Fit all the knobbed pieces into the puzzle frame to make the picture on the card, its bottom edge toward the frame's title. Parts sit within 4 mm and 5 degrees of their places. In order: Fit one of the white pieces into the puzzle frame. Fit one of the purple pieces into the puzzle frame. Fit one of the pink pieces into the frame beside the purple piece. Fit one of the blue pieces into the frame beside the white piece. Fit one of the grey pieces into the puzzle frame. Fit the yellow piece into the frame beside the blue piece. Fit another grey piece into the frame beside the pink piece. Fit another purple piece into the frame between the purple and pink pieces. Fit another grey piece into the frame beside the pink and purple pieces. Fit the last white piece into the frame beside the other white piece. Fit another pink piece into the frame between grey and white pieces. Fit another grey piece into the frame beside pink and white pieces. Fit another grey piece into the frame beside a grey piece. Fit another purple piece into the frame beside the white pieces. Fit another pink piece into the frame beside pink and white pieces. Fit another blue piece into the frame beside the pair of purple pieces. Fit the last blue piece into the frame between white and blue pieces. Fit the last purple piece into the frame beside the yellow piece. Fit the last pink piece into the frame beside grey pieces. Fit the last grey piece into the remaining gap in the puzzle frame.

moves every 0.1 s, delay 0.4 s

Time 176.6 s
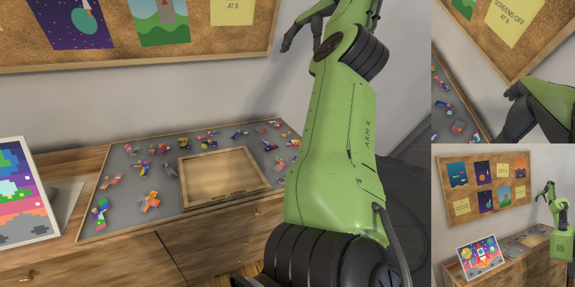C541 R571528398500600500438500578096t515488623i521606624m504606625r487607622e561520328 E461541

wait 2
Ri501500500r500489501
Ri502500500m501500500r500458494
Ri502500500m502500500r502437467
Rm502500500r503450448
Rr502478458
Rr501496479
Rr500499493
Rr500500495
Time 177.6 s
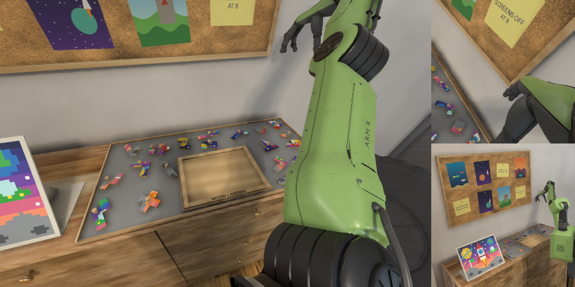C541 R571528398500600500438500578096t515488623i523605624m505606625r488562613e561520328 E461541

E510499
Rr500501498 E534496
E568493
E599490
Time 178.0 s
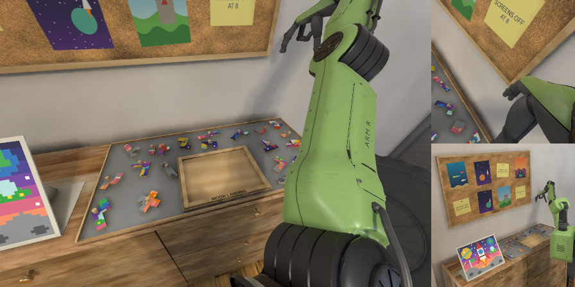C541 R571528398500600500438500578096t515488623i523606624m506606625r490539570e561520328 E461541

E619488
E622487
E608489
E577492
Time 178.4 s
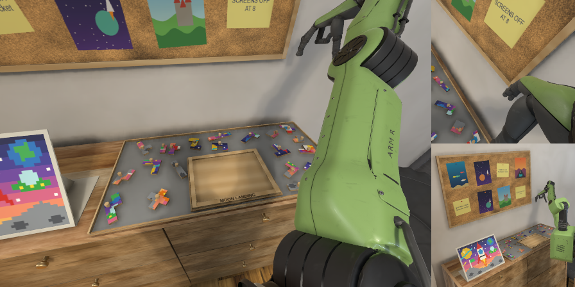C540 R590529388500600500447500585096t515488623i523606624m506606625r490540566e572520321 E468540

hold
hold
hold
hold
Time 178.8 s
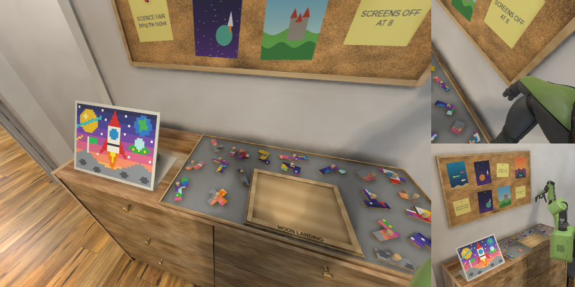C537 R656530326500600500494500600096t515488623i523606624m506606625r490540566e608521275 E496537

hold
hold
hold
E492503
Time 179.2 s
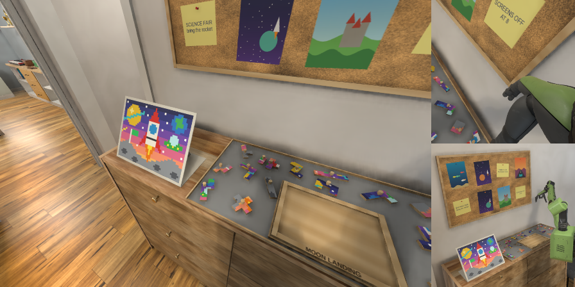C536 R669530302500600500509500600096t515488623i523606624m506606625r490540566e614522259 E505536

E468511
E435523
E402535
E380543
E375544
E387540
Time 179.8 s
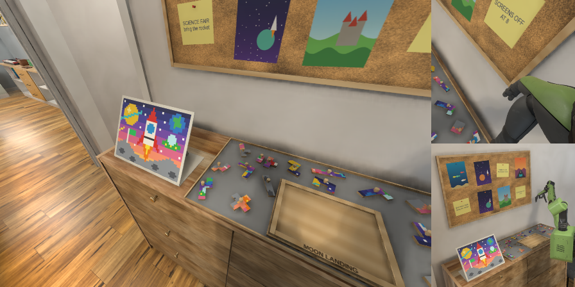C537 R666530308500600500506500600096t515488623i523606624m506606625r490540566e613521263 E503537

E416530
hold
hold
hold
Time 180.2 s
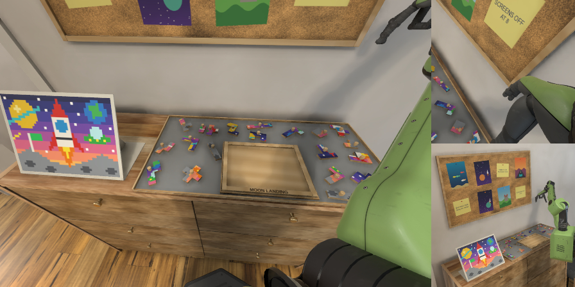C546 R614526374500600500461500592096t515488623i523606624m506606625r490540566e586518309 E477546

hold
hold
hold
hold
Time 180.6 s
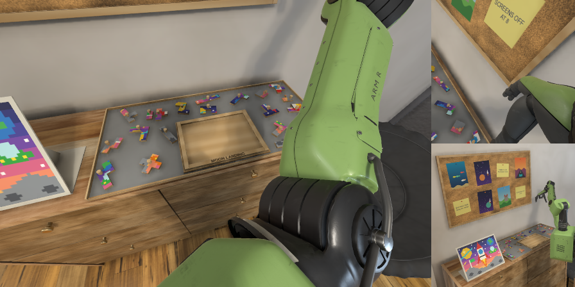C552 R568524401500600500437500577096t515488623i523606624m506606625r490540566e559516331 E461552

B497500500
B488500500
B476500500
B472500500
B480500500
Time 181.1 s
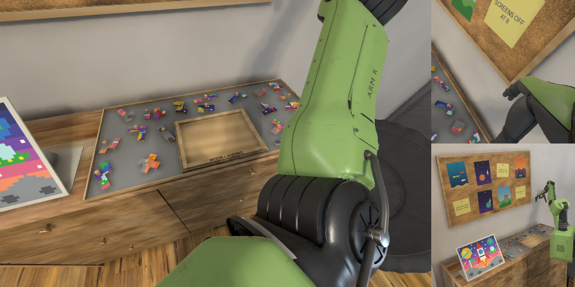C552 R567524401500600500436500577096t515488623i523606624m506606625r490540566e558515332 E460552

B491500495
B492500481
R497502504 B486500463
B481501450
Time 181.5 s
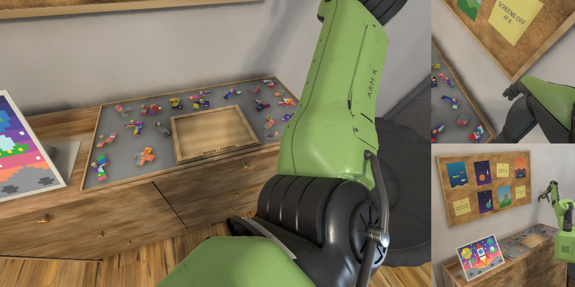C552 R567524401500600500436500577096t515488623i523606624m506606625r490540566e557516334 E460552

B480501447
R503498497 B483501457
B489500476
R493501504
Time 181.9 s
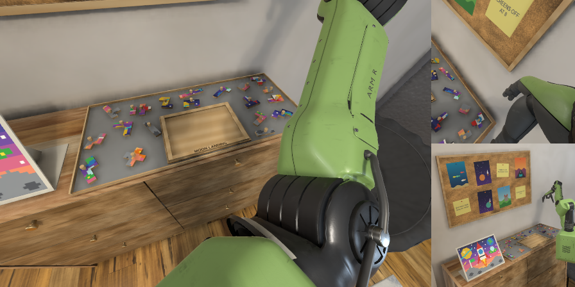C552 R567524401501600500436501577096t515488623i523606624m506606625r490540566e557515332 E460552

R494501503
hold
hold
hold
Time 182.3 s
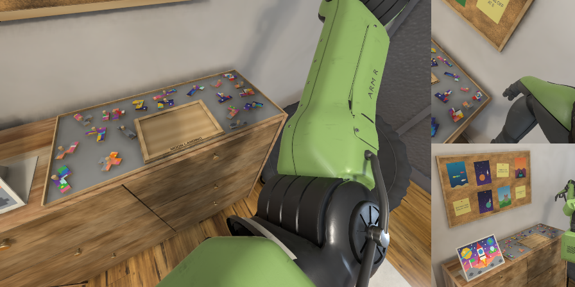C552 R567524401500600501436499577096t515488623i523606624m506606625r490540566e558516332 E460552

hold
hold
hold
hold
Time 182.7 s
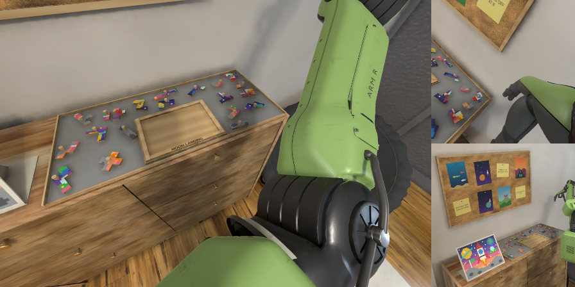C552 R567524401500600500436500577096t515488623i523606624m506606625r490540566e558515332 E460552

hold
R500494500e500495500
R499486500e500486500
R499479500e500480500
R500476499e500478500
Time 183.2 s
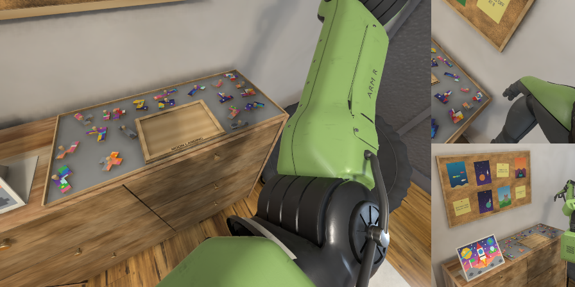C552 R567524401500600500436500577096t515488623i523606624m506606625r490540566e558516332 E460552

R500477500e500477500
R500483500e500482500
Re500492500
R500499500
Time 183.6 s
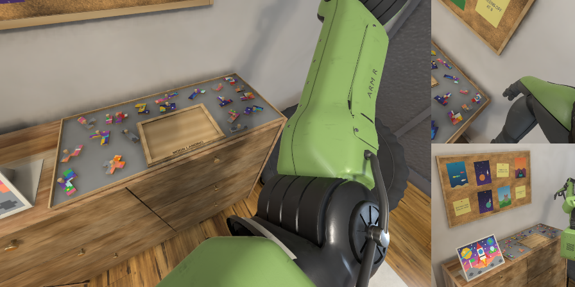C552 R567524401500600500436500577096t515488623i523606624m506606625r490540566e558517332 E460552

hold
hold
hold
R492506510499507499500t500507501i500489501m500493500
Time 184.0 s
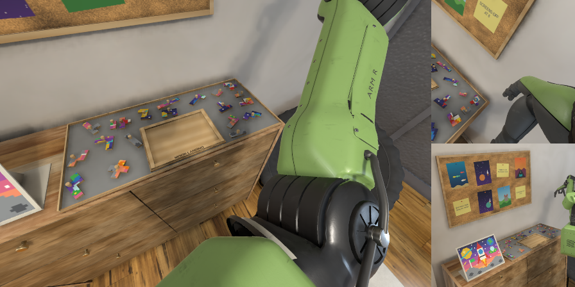C552 R567524401500600500436500577096t515488623i523606624m506606625r490540566e559515332 E460552

R484514523497514498500t500512501i500485501m500488500
R476523533497519497500t500512501i501487500m500488500
R471530537497523496500t500512500i501489500m500488500
R469535537498524497500t500512500i500488500m500488500
R469537534499522498500t500513500i500488500m500488500
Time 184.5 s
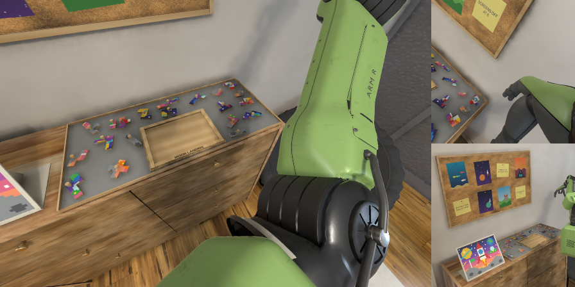C552 R566525403500600500439501579096t515489623i523602625m506605625r490540566e557516333 E460552

R471539529500521498500t500512500i500488500m500488500
R471543526501520498500t500511500i500488500m500488500
R471546523501518499500t500510500i500488500m500488500
R471548519502517499500t500509500i500495500m500488500
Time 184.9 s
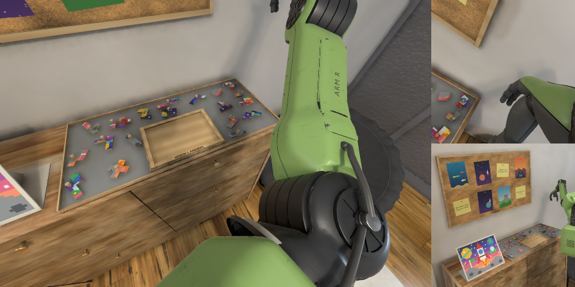C552 R555537417504600494467507594066t515506624i524584625m506588625r490540566e547526339 E460552

R473549515502515499500t500510500i500495500m500495500
R474551511502514500500t500503500i500497500m500495500
R475552507502513501500t500504500i500497500m500497500
R476554504502512501500t500502499m500498499
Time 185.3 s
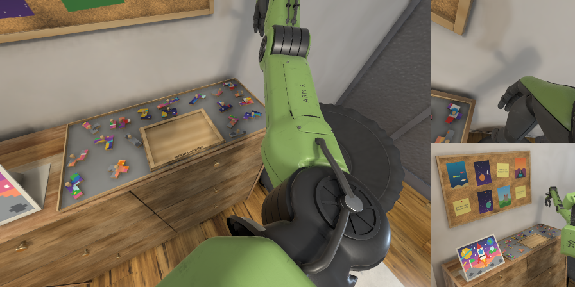C552 R542556428505600494496507600036t515520624i524569625m506573625r490540566e538541344 E460552

R478553501503511501500t500503499i500498499m500499499r500500498
R480552499503510502500t500501500i500499500m500499500r500500499
R483544497502508502500t500501500i500499500m500498500r500500499
R487533497502505502500t500501500r500500499
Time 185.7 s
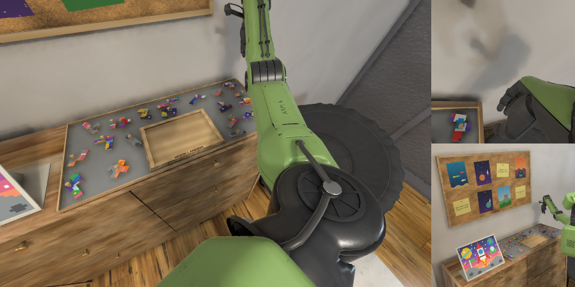C552 R531578433503600496517504598022t515527625i524564625m506565626r490540566e532560345 E460552

R493517498t500501500i500501500m501500500r500500501
R498506499i500501500m500501500
hold
hold
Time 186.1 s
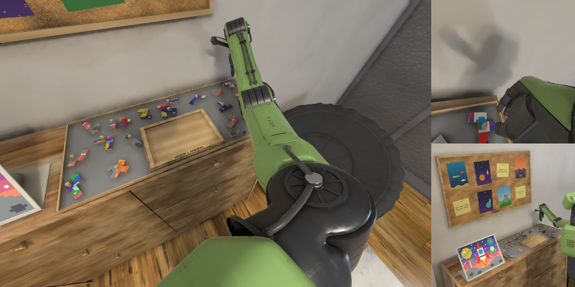C552 R522600433500600499531501595019t515529624i524563625m506563625r490540565e530576342 E460552

R499505500500501500500
R499512500
R500514500
R500513500t500502500i500497500m500497500
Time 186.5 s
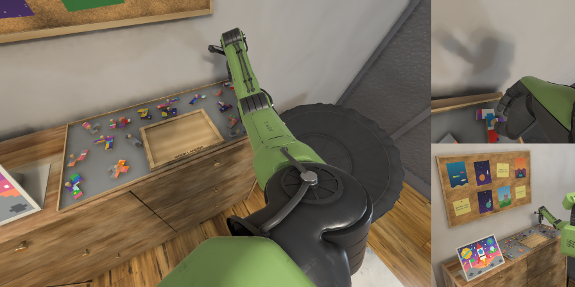C552 R521604433500600500533500594018t515530624i524563625m506563625r490540566e530580341 E460552

R500510499i500499500m500499500r500500499
R500507499i500498500m500498500r500500501
R500503500500500500500t500502500r500500499
Rt500501500r500500501
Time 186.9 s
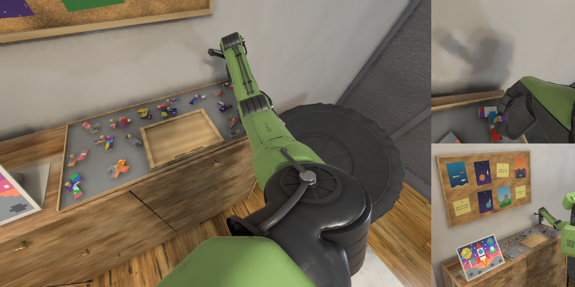C552 R521608433500600500534500594018t515530624i524563625m506563625r490540566e530581341 E460552

Rt500502500i500499500r500500499
Ri500497500m500498500r500500501
Rt499503500i500495500m500496500
Rt499503500i500495500m500496500
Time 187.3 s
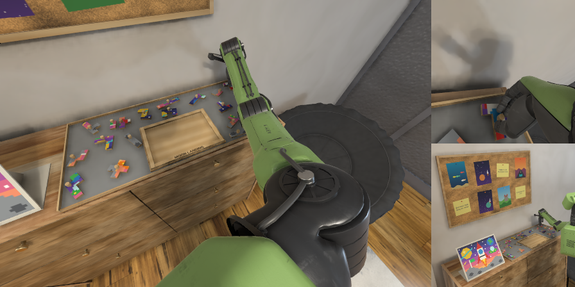C552 R521612433500600500534500594014t515533624i524561625m506561625r490540566e531583340 E460552

Rt500504500i500495500m500496500
Rt500502500i500494500m500496500
Ri499499500m500499500r500500499
Rt500502499i499499499m500500499r500500498
Ri499500499r500500497
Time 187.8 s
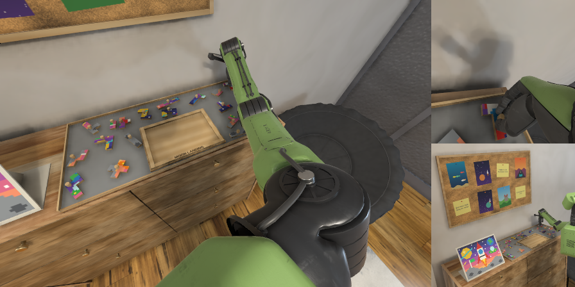C552 R521611433500600500534500594007t515535624i524557626m506558625r490540566e530582340 E460552

Rt501504499i500497499m500498499
Rr500500498
hold
hold
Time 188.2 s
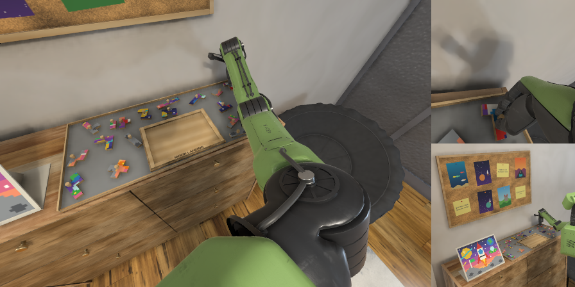C552 R521611433500600500534500594005t515536624i524555626m506557625r490540565e530582340 E460552

R500495500
R500489500
R500477499500500501500
R502470501501500501500
R515477510507500499500
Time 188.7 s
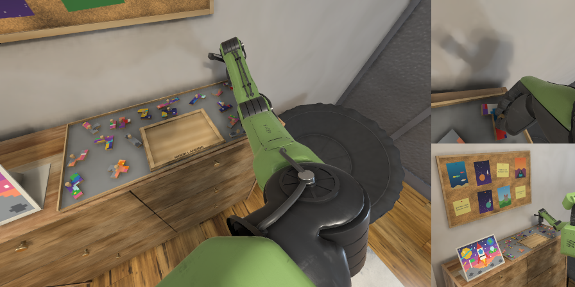C552 R521611433500600500534500594004t515536624i524554626m506557625r490540563e530582340 E460552

R530490519514499495500
R536498523522497492500
R533499521527494490500
R525499512529491489500
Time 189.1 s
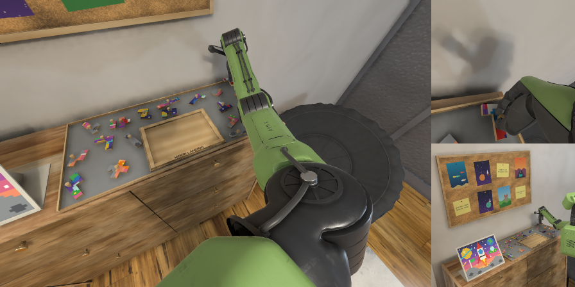C552 R521603433499600501534500594004t515536624i524554626m506557625r490540563e530579341 E460552

R519498502529487490500
R511500493526483490500
R506501486522479490500
R498502480517475490500
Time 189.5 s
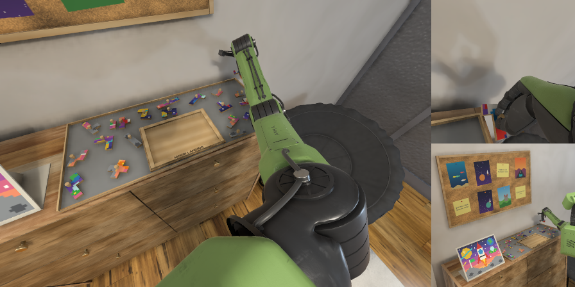C552 R535600442509595529528469591004t515536624i524554626m506557625r490540563e542585338 E460552

R491502476512472490500
R487503472507470490500
R485503470503469490500
R484502470500469489500
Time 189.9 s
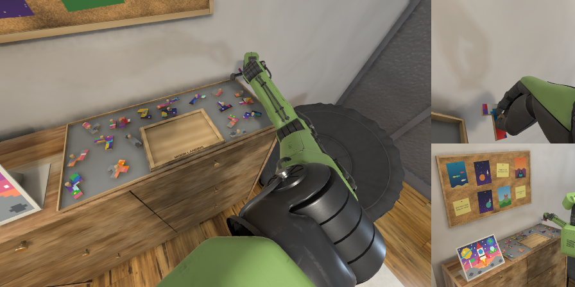C552 R540599442510575565500435576004t515536624i524554626m506557625r490540563e566594326 E460552

R483500470497470488500
R482499470495471487500
R481497469494471486500
R481496469494471486500
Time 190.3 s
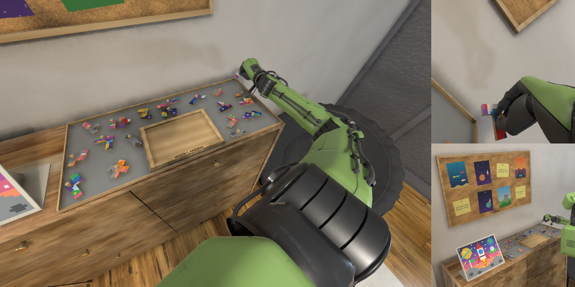C552 R534600431490566574460429558004t515536624i524554626m506557625r490540563e586582318 E460552

R482495470494471485500
R482496470494472485500
R483496469494472484500
R484496468495472484500
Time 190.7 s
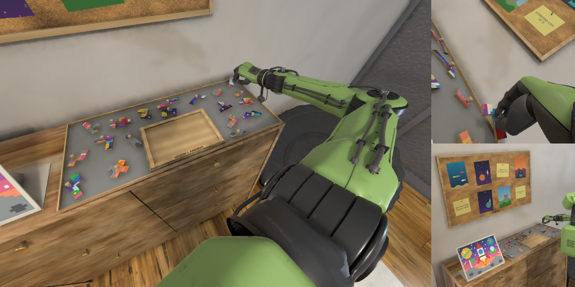C552 R526601417473574562427443536004t515536624i524554626m506557625r490540563e591560319 E460552

R485496468495472484500
R486497468496472485500
R486498468496472485500
R487498468496471486500
